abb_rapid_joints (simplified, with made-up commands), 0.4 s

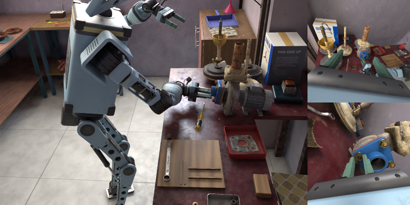R joints 57 4 -78 66 -42 -84 -156, 591 -78 824, 91 -39 -16, 8 -22 97, 24. L joints 65 55 -28 130 -110 58 14, 491 166 1180, 64 -67 -39, -72 -69 0, 90. Torso joints 472. Base. Camera -49 -1456 1773, 18 82 -55, 97 -25 -6
T_ROB_R: MoveAbsJ [56.5,4.4,-78.4,66.3,-41.8,-84.2,-156.5], v10, fine, tool0;
T_ROB_R: g_MoveTo 24.4;
T_ROB_L: MoveAbsJ [65.1,54.8,-28.2,129.6,-109.6,57.5,14.3], v10, fine, tool0;
T_ROB_L: g_MoveTo 90.0;
Set_torso [472.3];
Set_base [0.0,0.0,0.0];

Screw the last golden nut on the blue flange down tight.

T_ROB_R: MoveAbsJ [56.6,4.3,-78.2,66.4,-41.8,-84.2,-156.6], v10, fine, tool0;
T_ROB_R: g_MoveTo 13.6;
T_ROB_L: MoveAbsJ [65.0,54.9,-28.2,129.6,-109.6,57.4,14.3], v10, fine, tool0;
Set_base [-0.1,0.0,0.0];
